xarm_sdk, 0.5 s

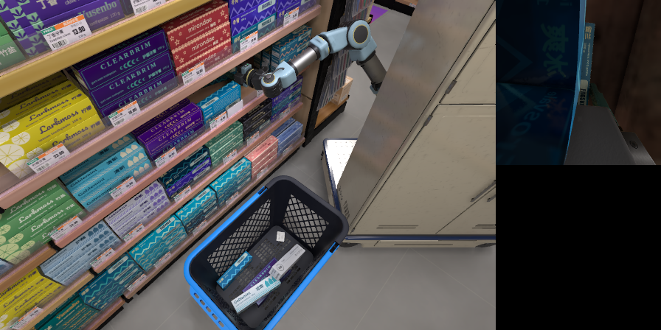R 904 -211 695, 77 -64 -10, 5 -9 99, 45. Camera 792 799 1402, 1 -59 -81, -100 0 -1
arm.set_servo_cartesian([903.7, -210.8, 695.3, 95.8, -2.1, 50.1])
arm.set_gripper_position(482)

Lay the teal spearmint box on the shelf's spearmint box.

arm.set_servo_cartesian([903.9, -210.8, 693.1, 95.4, -2.2, 50.0])
arm.set_gripper_position(448)
